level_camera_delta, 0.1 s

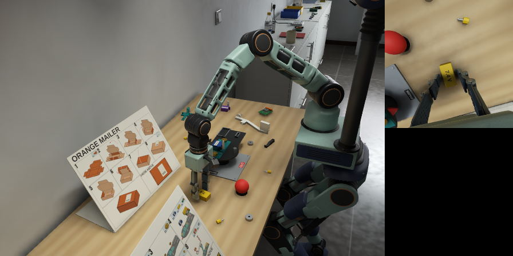R -6 832 964, 0 100 1, -58 1 -82, 51. Base. Camera 865, -2 50 86, 100 4 0

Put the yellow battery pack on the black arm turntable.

R500499500500500500500
